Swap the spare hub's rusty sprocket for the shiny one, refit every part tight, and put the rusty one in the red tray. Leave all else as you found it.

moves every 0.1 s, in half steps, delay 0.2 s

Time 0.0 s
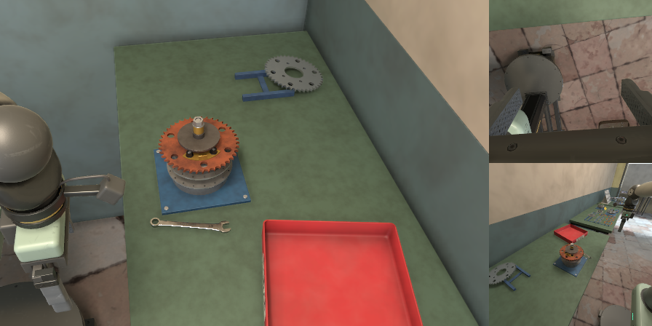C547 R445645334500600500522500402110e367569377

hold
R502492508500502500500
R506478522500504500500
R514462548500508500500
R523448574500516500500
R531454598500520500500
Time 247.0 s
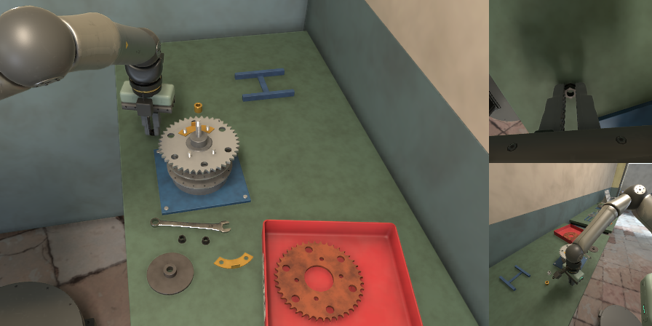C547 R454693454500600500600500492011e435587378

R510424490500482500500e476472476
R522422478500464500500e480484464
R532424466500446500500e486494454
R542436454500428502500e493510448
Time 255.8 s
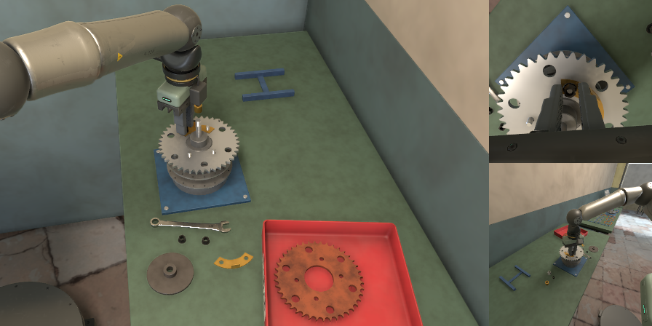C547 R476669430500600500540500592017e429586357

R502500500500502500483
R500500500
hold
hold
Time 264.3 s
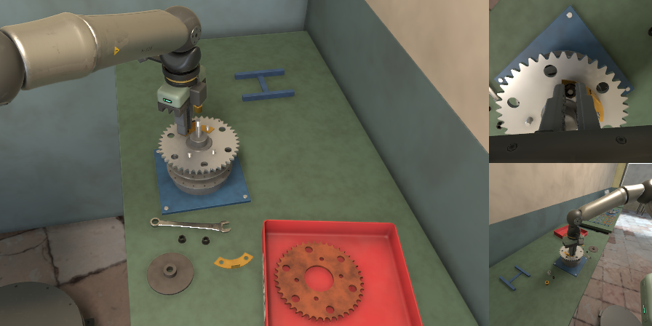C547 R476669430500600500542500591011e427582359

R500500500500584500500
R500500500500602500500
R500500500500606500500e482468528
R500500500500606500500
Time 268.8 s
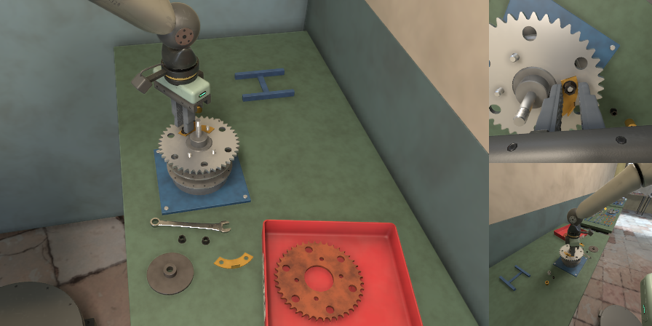C547 R476667430500600500414500552017e407557400

R500502500500392500500
R500500500500392500500
R500500500500392500500
R500500500500392500500e514508468
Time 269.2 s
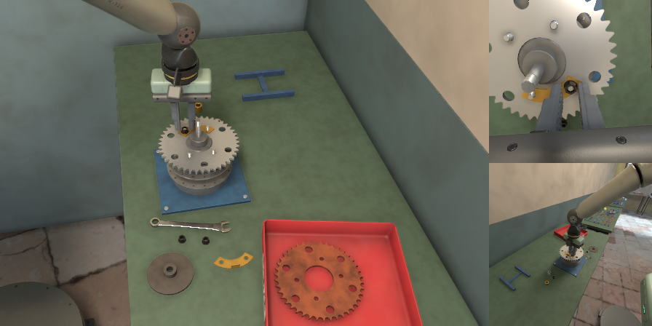C547 R476667430500600500404500473017e410558395

R500500498500392500500
R500500498500392500500
R498500502500392500500
R500500500500392500500e516514466
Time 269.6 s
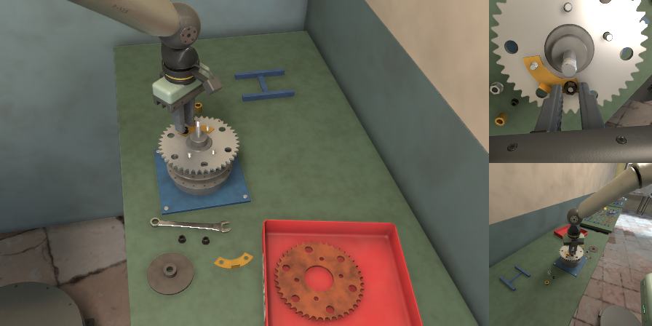C547 R476667430500600500455500411017e412560388

R500502500500392500500
R502500500500392500500
R500500500500392500500e518520466
R500500500500390500500
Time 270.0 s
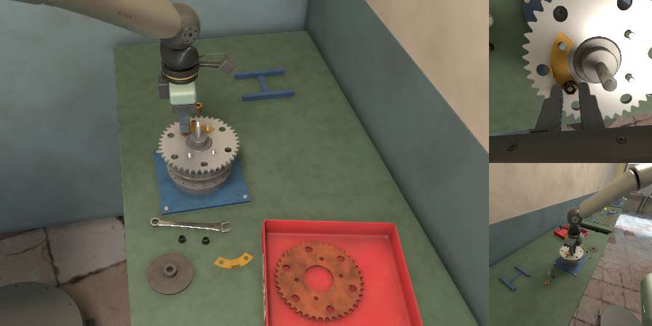C547 R476667430500600500534500406017e415563381

R500500500500392500500
R500500502500392500500e518524466
R500500500500392500500
R500502498500392500500
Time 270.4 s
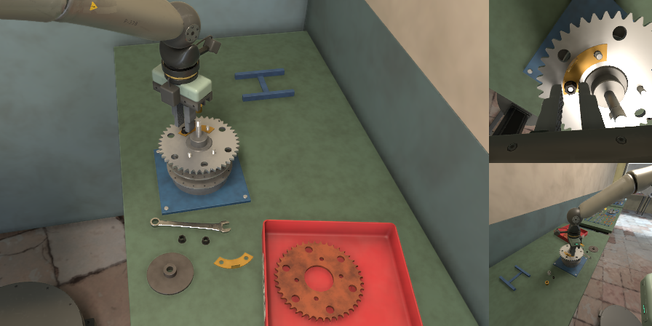C547 R476667430500600500592500462017e419568373

R498500500500392500500e520530466
R500500500500392500500
R500500500500392500500
R500500502500392500500e518534470
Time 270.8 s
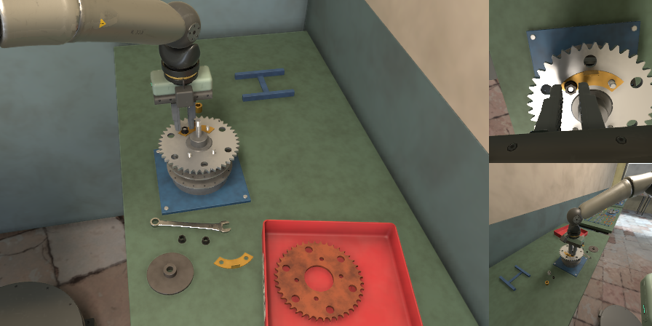C547 R476667430500600500591500542017e423574366

R500506500500406500500
R500514498500436500500
R500514502500464500500
R500508500
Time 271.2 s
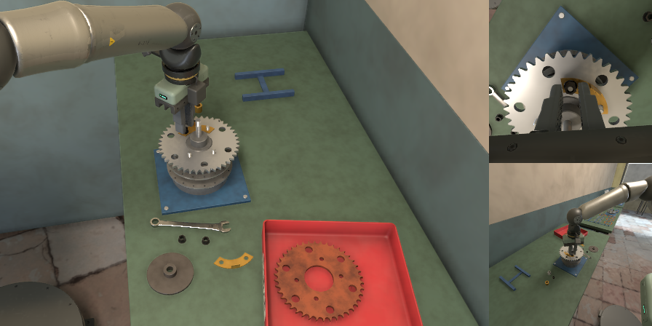C547 R476669430500600500545500589017e426580361

hold
R500500500500500500500
R500500500500500500483
hold
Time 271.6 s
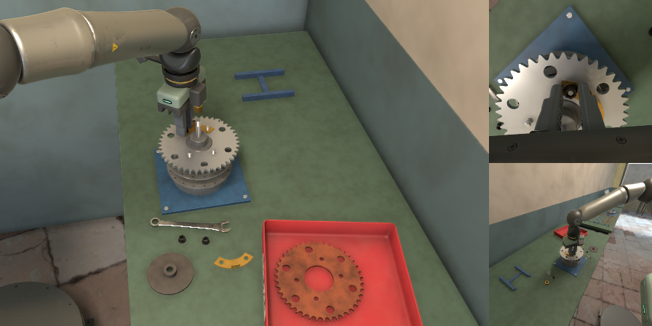C547 R476670430500600500539500592017e427581360

hold
hold
R500500500500510500500
R500500500500526500500
R500500500500552500500e494488510
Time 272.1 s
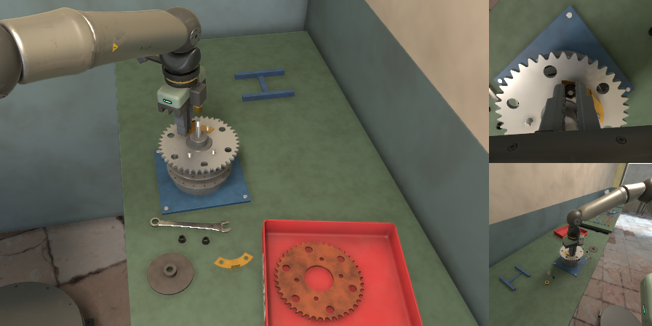C547 R476670430500600500540500592011e427581361

R500500500500582500500
R500500500500600500500
R500500500500604500500e484470528
R500500500500606500500
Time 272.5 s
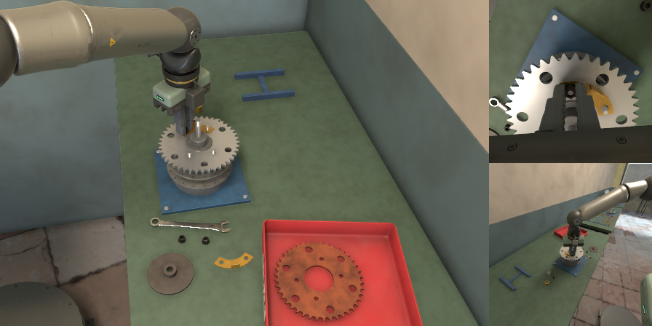C547 R476670430500600500578500563011e424576365

R500500500500606500500
R500500500498606500500e484474532
R500500500498606500500
R500500500500604500500
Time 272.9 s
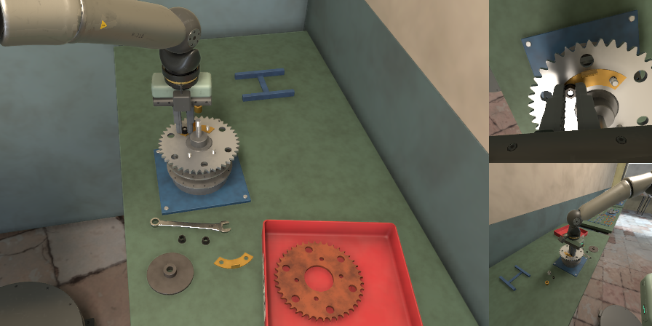C547 R476670430500600500599500487011e421570371

R500500500500604500500
R500500500500606500500e486482532
R500500500498606500500
R500500500500606500500
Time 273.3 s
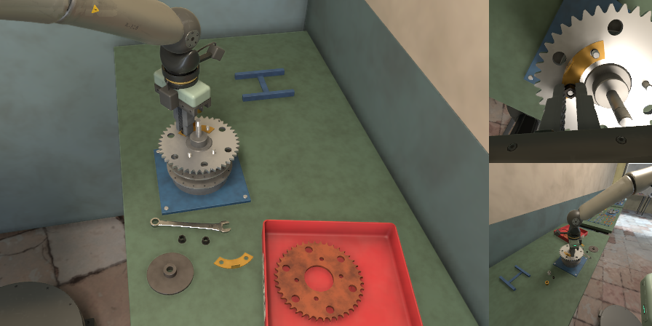C547 R476670430500600500560500420011e417565379

R500500500500604500500
R500500500500604500500e490488530
R500500500500606500500
R500500500500606500500
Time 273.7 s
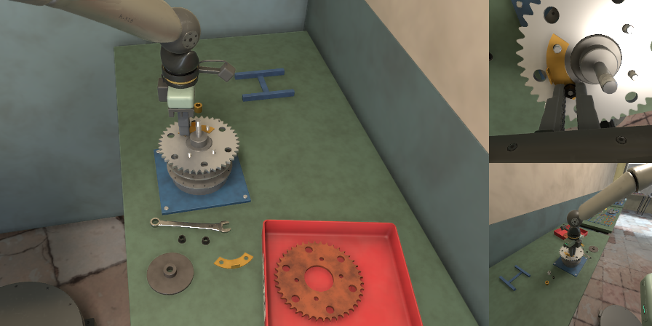C547 R476670430500600500485500401011e414562386

R500500500500606500500
R500500500500594500500
R500500500500570500500e496498514
R500500500500542500500
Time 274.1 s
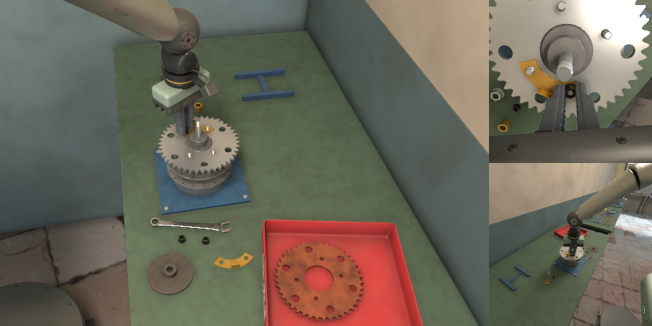C547 R476670430500600500420500440011e411559393

R500500500500520500500
R500500500
hold
hold
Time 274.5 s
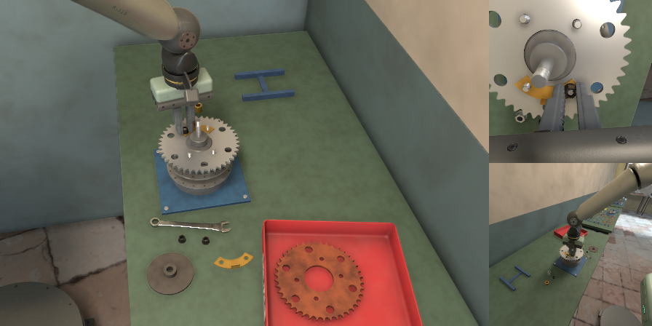C547 R476670430500600500408500462012e411559394

R500500500500502500510
R500500500500502500505
hold
hold
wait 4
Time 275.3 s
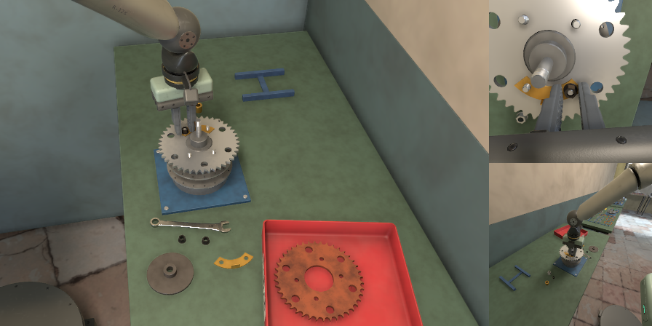C547 R476670430500600500407500463017e411559394

R500494500
R500482500
R500462500
R500438500
R502430496500498500500
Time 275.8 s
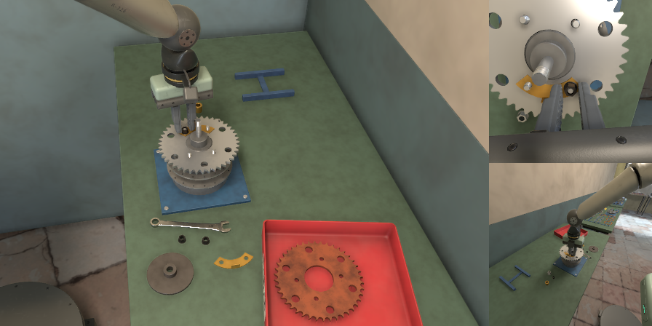C547 R476667430500600500407500463017e409558393

R504442488500494500500
R512462472500482500500
R522482452500468502500
R531496430500456502500
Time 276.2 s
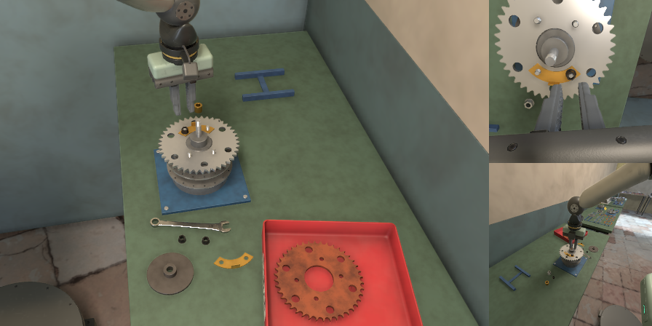C547 R476654428501600500409500459017e404554391

R539502412500446500500
R543514402500440500500e523520444
R545536400500436500500e533530438
R545558400500436500500e539538438
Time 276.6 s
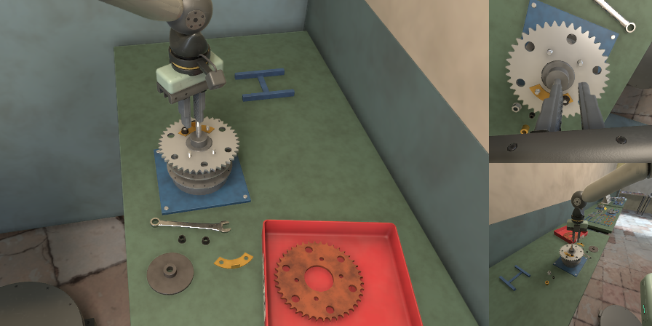C547 R484653412500600500429500430017e408557382

R543574402500436500500e545548438
R543584400500436500500e547558436
R545588400500436498500e545564434
R541584406500440498500e541568438
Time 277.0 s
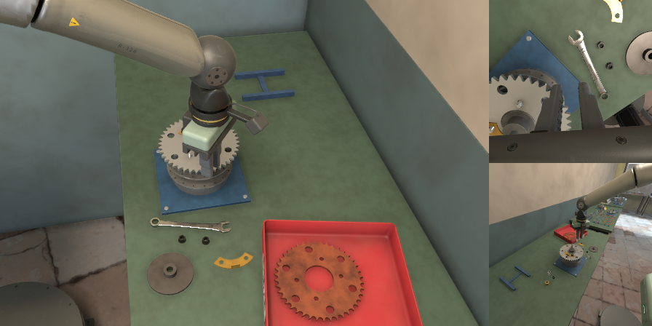C547 R493666390499600500470500405017e417568368

R537582414500446500500e537570444
R529568434500458500500e528560458
R518548458498472498500e518540472
R510526478498484498500e508520486
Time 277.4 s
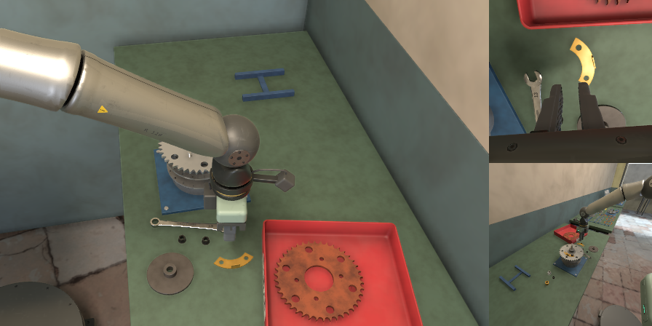C547 R502685370499600501512501401017e426583355

hold
hold
hold
hold
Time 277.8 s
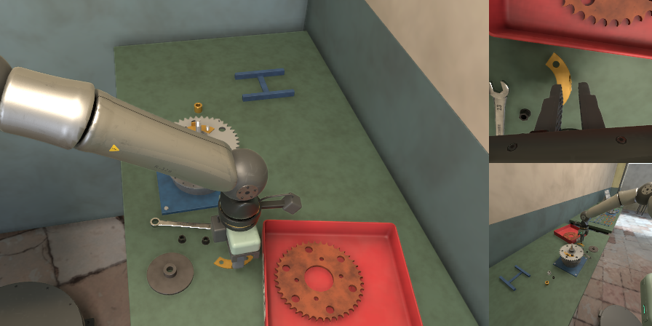C547 R504690366500600500523500403017e427585354

R500506500500502500500
R500512498
R500522500
R500528500
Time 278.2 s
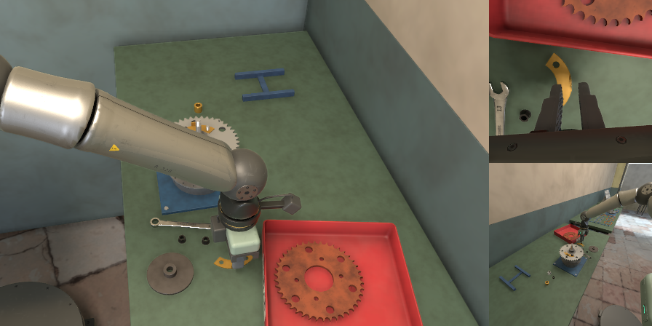C547 R504691365500600500522500402017e427586354

R500524500
R500516500
hold
R500502500500500500483
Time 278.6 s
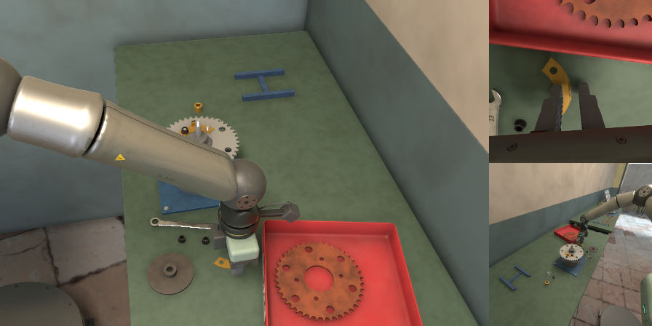C547 R504696365500600500522500402017e429588353

hold
hold
hold
R500498500
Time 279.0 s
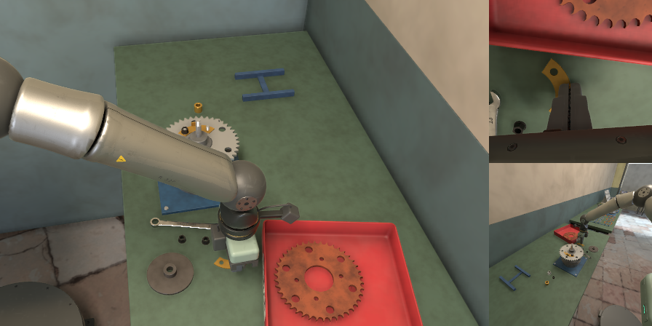C547 R504696365500600500522500402000e429588353

R500488500
R500472500
R500448500
R498428502
R496416510
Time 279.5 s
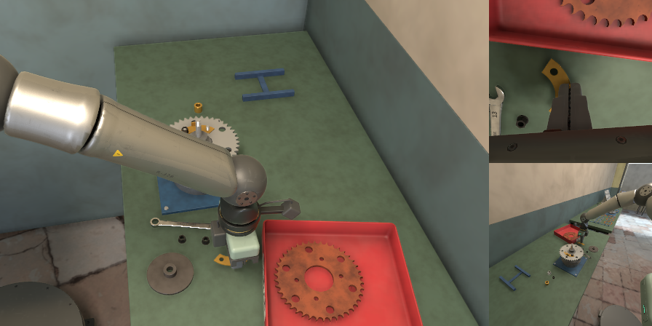C547 R504690365500600500522500402000e427585354

R492414522e470458510
R482416546
R473422568
R467444588
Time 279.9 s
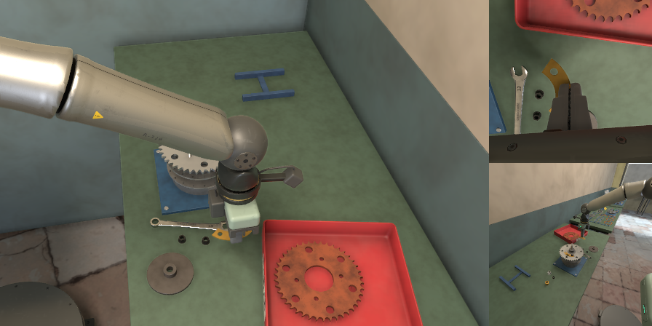C547 R502671371500600500521500402000e420575357

R463468598
R461486602
R459494602e490478536
R463500592
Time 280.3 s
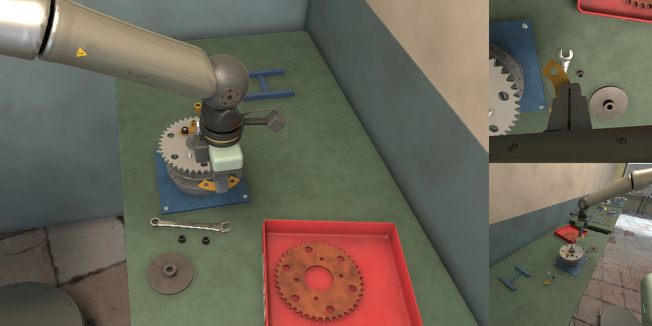C547 R494663392500600500522500402000e415566367

R469502578
R479502556
R488502534
R494502516
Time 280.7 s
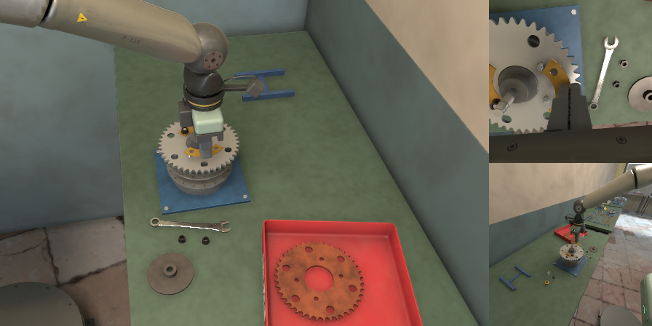C547 R487663409500600500522500402000e414563374

hold
hold
hold
hold
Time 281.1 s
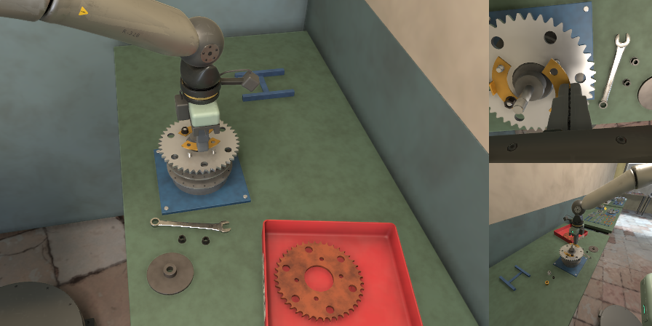C547 R486663411500600500522500402000e414563375

R502506500
R502514500
R500526502
R500532500
R500528500
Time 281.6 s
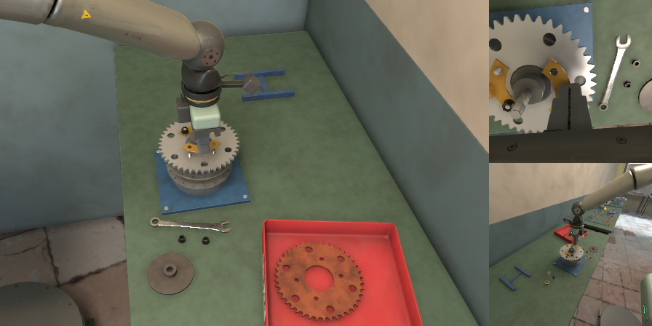C547 R486666411500600500522500402000e416564375

R500518500
hold
R500502500
hold
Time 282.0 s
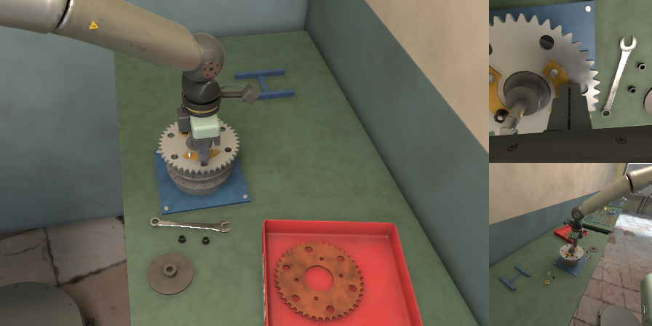C547 R486670411500600500522500402000e417566375

hold
R500502500500500500516
hold
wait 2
R500498500
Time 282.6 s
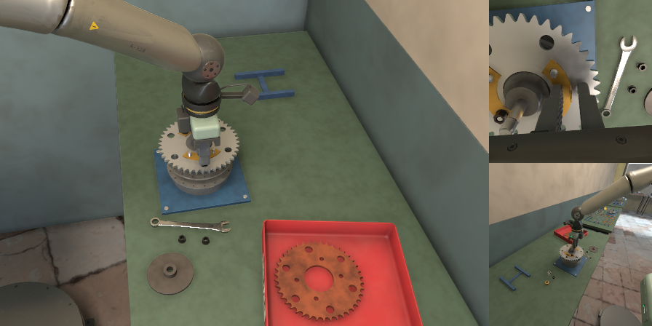C547 R486671411500600500522500402017e418566375

R500488500
R500478500
R500470498500498500500
R502466494500490500500
R502476484500474500500
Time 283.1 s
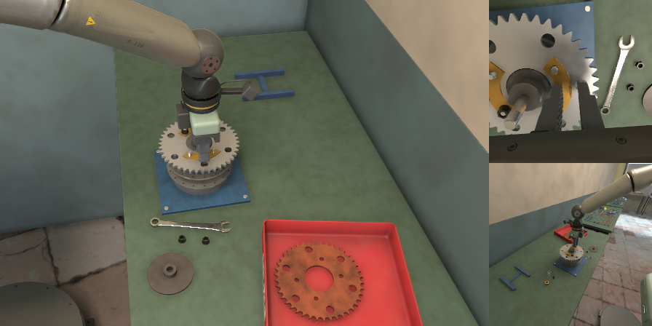C547 R486667411500600500522500403017e416564375

R502492472500456500506e496506468
R504500456500436500500e500512454
R505502446500420500500e497514448
R505504442500410500500e497516444
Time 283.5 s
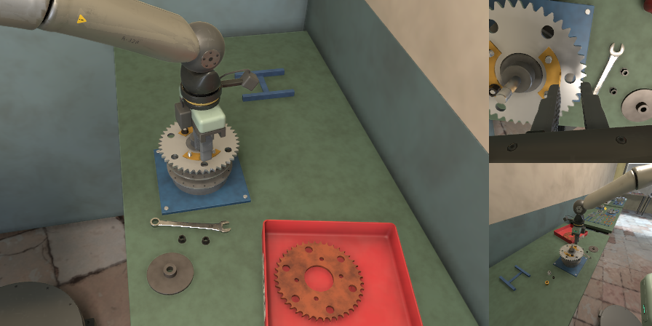C547 R487663405500600500552500415023e414565368

R505510440500406500500e499522442
R505528438500404500500e503530440
R505548438500406500500e509542440
R505564444500414500500e515548442
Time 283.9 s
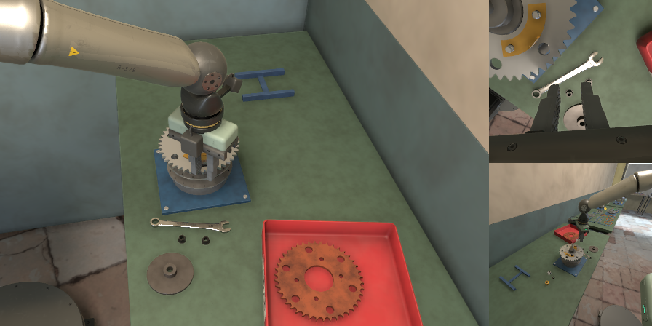C547 R488666391500600500595500469023e414570356

R504574454500426500500e517552450
R504576468500444500500
R502570478500464500500
R500550490500482498500
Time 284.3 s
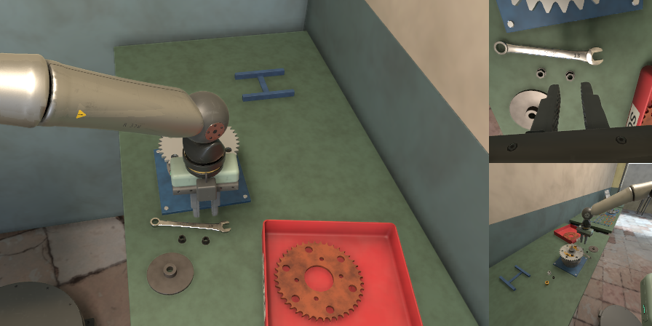C547 R489682381499600500597500524023e418581345

R500532496
R500514500
R500504500
hold
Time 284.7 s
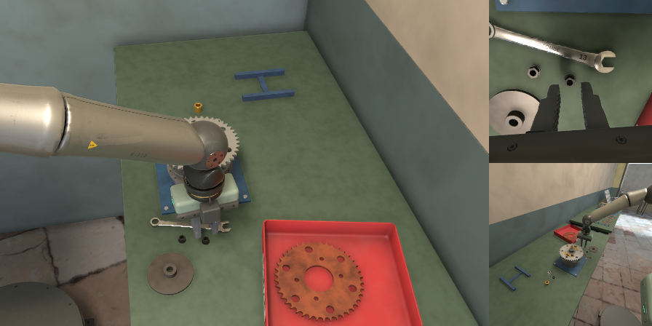C547 R489690380500600500595500531023e420585343

hold
R500504500
R500512500500502500500
R500522500
R500528500
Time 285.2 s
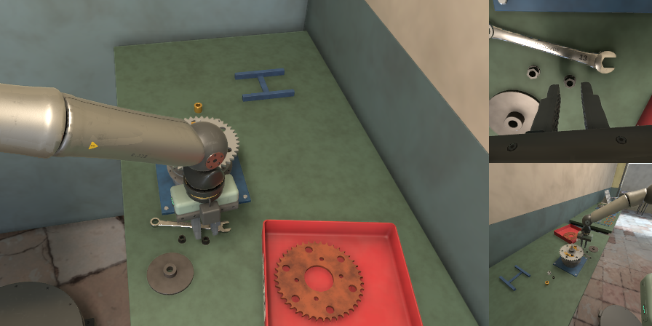C547 R489690380500600500595500531023e421585343

R500524500
R500516500
hold
R500502500500500500478
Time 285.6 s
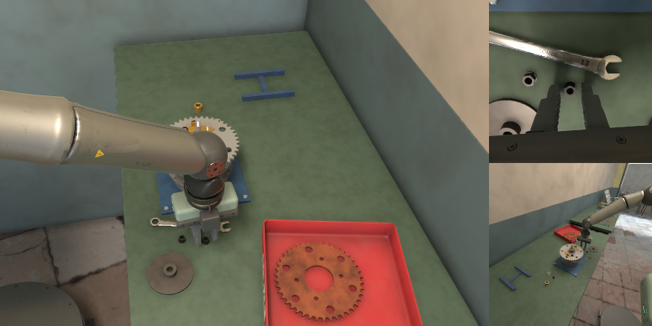C547 R489696380500600500595500530023e422588344

hold
hold
hold
R500498500
